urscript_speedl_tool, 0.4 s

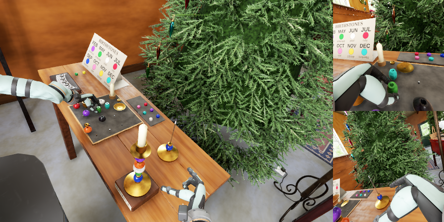R 105 478 282, -59 37 71, 77 0 64, 61, tips 13 -11 103, 13 89 104, 5 36 63. L -238 629 705, 62 78 -11, -18 0 -98, 9, tips 13 -24 104, 13 -54 105, 5 -36 59. Base. Camera 662, 10 64 76, 99 -15 0

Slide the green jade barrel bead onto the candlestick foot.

speedl(in_tool([0.000, 0.000, 0.000, 0.00, 0.00, 0.00]), a=5) # right
rq_move(64) # right
set_thumb([0.000, 0.000, 0.000]) # right
set_index([0.000, 0.000, 0.000]) # right
set_middle([0.000, 0.000, 0.000]) # right
speedl(in_tool([0.130, 0.034, -0.010, -0.08, 0.02, 0.08]), a=5) # left
rq_move(255) # left
set_thumb([0.000, 0.000, 0.000]) # left
set_index([0.000, 0.000, 0.000]) # left
set_middle([0.000, 0.000, -0.008]) # left
set_base([0.000, 0.000, 0.000])
